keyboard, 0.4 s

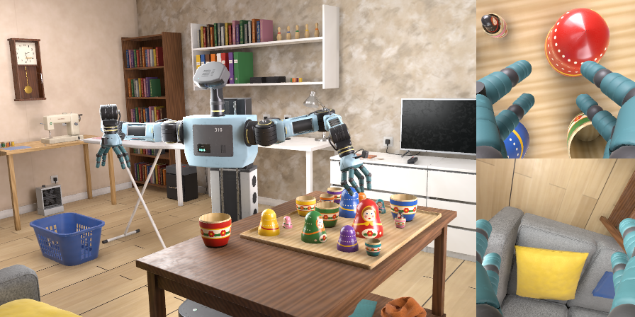R -540 344 1964, 0 100 0, 92 0 -38, 112, tips 19 -66 131, 19 66 131, -19 66 131, -19 -66 131. L 439 423 1713, 27 91 -32, -79 3 -61, 43, tips 19 30 131, 19 -29 131, -19 -30 131, -19 29 131. Base. Camera 1339, -1 17 99, 100 3 0

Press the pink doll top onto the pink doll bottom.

L> a85 f14 w12 q16
